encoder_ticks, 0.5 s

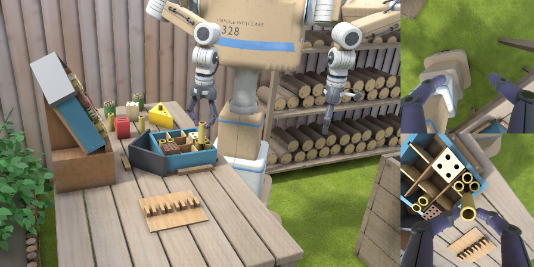R joints 96 1 -112 81 -69 9 90, 396 -85 173, 0 -1 -100, 15 99 0, 20, tips 0 -17 146, 0 19 146. L joints 106 54 -119 126 -71 -2 -29, 299 332 190, 0 -1 -100, 99 -15 0, 68, tips 0 42 146, 0 -42 146. Torso joints 612. Base. Camera 1557 205 715, -87 -22 -44, -26 96 4
3142,2060,772,2973,1261,2148,3068,20,0,-17,146,0,19,146,3249,2659,690,3486,1242,2020,1723,68,0,42,146,0,-42,146,612,0,0,2048

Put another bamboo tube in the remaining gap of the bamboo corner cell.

3118,2075,766,2985,1280,2121,3069,5,0,-6,142,0,4,141,3249,2659,690,3486,1242,2020,1723,68,0,43,146,0,-42,146,612,0,0,2048
